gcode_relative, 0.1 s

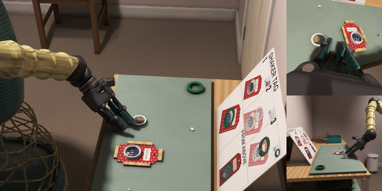R 636 -232 46, 69 -26 -68, -36 -93 0, 24. Camera 895 -1305 1092, -13 75 -65, 99 15 -3

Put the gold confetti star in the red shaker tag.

G91 G1 X0.0 Y-0.1 Z0.0 A0.0 B0.0 C0.0 S7.5
